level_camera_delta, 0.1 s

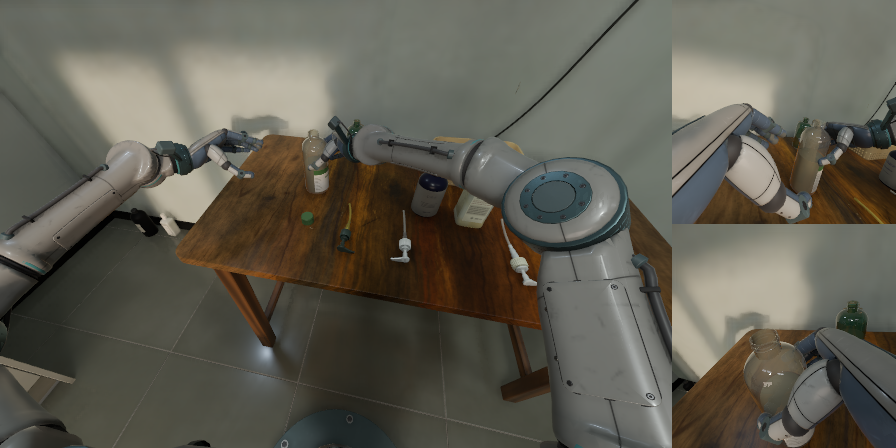R -55 388 607, -75 64 13, 16 -1 99, 69, tips 15 5 122, 21 92 122, 4 87 123, -12 88 120, -28 88 105. L -196 336 524, 85 51 8, -11 33 -94, 76, tips 15 -2 122, 21 -93 122, 4 -93 123, -13 -94 120, -28 -93 103. Camera 493, 0 73 68, 100 0 0

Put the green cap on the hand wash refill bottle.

R500500500500500500483t501525497i500489501m500493499r500497500l500499501 L488492491506512512501t500500500i500500500m500500500r500500499l500500500
